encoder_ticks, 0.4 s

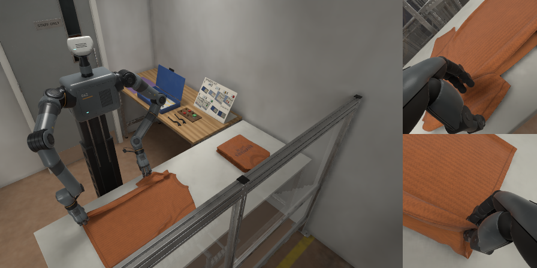R joints 73 47 -144 87 162 13 -12, 398 -323 846, -35 18 -92, 93 -1 -35, 0, tips 18 47 120, 25 58 125, 6 55 124, -13 51 121. L joints 7 50 -82 104 -30 -52 98, 319 120 874, -1 0 -100, -99 14 1, 52, tips 17 -13 123, 27 -82 125, 6 -82 125, -16 -81 121. Torso joints 909. Base. Camera 1533 -473 2195, -58 54 -60, 67 74 2
2874,2577,409,3036,3888,2191,1915,0,18,47,120,25,58,125,6,55,124,-13,51,121,2125,2617,1119,3234,1706,1460,3159,52,17,-13,123,27,-82,125,6,-82,125,-16,-81,121,909,0,0,2048

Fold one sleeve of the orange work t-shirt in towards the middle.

2874,2577,409,3036,3888,2191,1915,0,21,69,108,22,36,115,6,46,119,-13,51,121,2116,2562,1123,3132,1669,1504,3191,52,17,-12,123,27,-81,125,6,-81,125,-16,-82,121,909,0,0,2048
